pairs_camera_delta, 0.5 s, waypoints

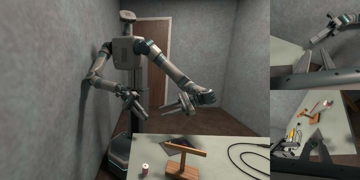R 56 165 778, 60 66 -45, -52 75 41, 24. L 162 129 772, -90 36 25, -10 -72 69, 39. Camera 503, -1 -96 -27

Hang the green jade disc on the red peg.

R: position x=+14 y=-30 z=-15 rotation rx=+12.1 ry=+14.6 rz=-14.0 grip=-3 | L: position x=-30 y=+0 z=-5 rotation rx=-0.1 ry=+0.0 rz=+0.0
